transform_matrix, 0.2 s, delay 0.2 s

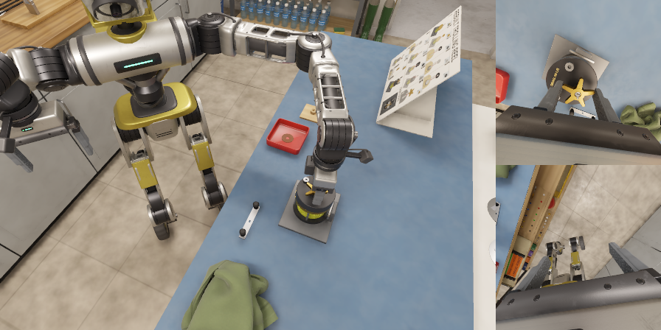R 344 -211 309, 0 0 -100, 0 -100 0, 110. L 532 333 135, 0 0 -100, 84 -54 0, 57. Base. Camera 862 25 793, -57 21 -79, 36 93 -2
right matrix: 1.000 0.000 0.000 0.344 0.000 -1.000 0.000 -0.211 0.000 0.000 -1.000 0.309; gripper: 0.110
left matrix: 0.544 0.839 -0.005 0.532 0.839 -0.544 0.000 0.333 -0.003 -0.004 -1.000 0.135; gripper: 0.057
base: 0.000 0.000 0.000

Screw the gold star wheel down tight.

left matrix: 0.985 0.174 -0.002 0.534 0.174 -0.985 0.003 0.331 -0.002 -0.004 -1.000 0.135; gripper: 0.047
